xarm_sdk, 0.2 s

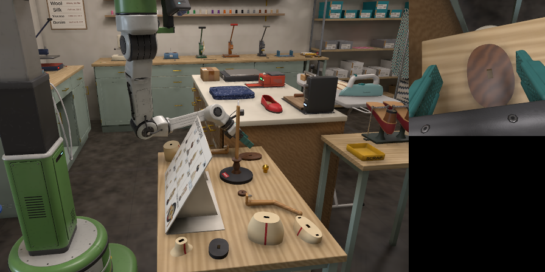R 799 216 81, 73 0 -68, 0 -100 0, 94. Base. Camera 412 -1191 654, 12 93 -35, 99 -13 -1
arm.set_servo_cartesian([799.3, 216.1, 81.3, -179.8, -47.3, -0.2])
arm.set_gripper_position(850)
base.move(0.0, 0.0, 0.0)

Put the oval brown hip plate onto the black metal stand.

arm.set_servo_cartesian([804.2, 210.2, 65.5, -179.9, -47.2, -0.3])
base.move(0.0, -0.2, 0.0)
